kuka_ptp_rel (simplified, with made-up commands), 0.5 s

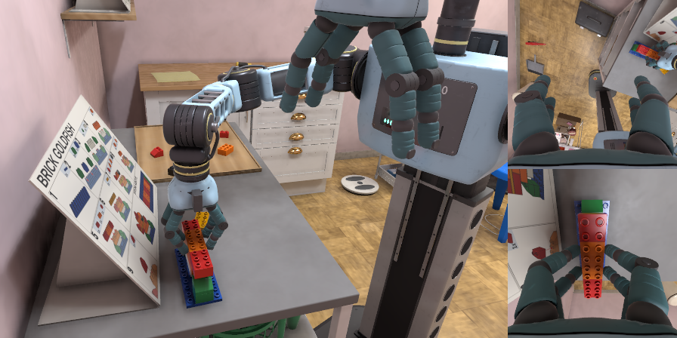R joints 80 24 -77 70 -101 94 64, 568 -126 84, 0 2 -100, -94 33 1, 30, tips 19 -23 130, 19 23 131, -19 23 130, -19 -23 131. L joints 127 6 -112 27 -58 115 -69, 559 165 406, 0 0 -100, 0 -100 0, 112, tips 19 66 131, 19 -66 131, -19 -66 131, -19 66 131. Torso joints 680. Base. Camera 837 367 511, -56 -69 -45, -79 61 4

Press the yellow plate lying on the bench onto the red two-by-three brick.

R: PTP_REL {A1 2.63, A2 -0.01, A3 1.20, A4 0.33, A5 1.43, A6 3.03, A7 0.34}
R: GRIP(43.6)
R: SET_thumb({thumb_x 0.0, thumb_y -5.6, thumb_z 0.7})
R: SET_index({index_x 0.0, index_y 5.1, index_z 0.1})
R: SET_middle({middle_x 0.0, middle_y 5.1, middle_z 0.2})
R: SET_ring({ring_x 0.0, ring_y -5.7, ring_z 0.2})
L: PTP_REL {A1 0.05, A2 0.08, A3 0.02, A4 0.17, A5 0.02, A6 -0.03, A7 0.08}
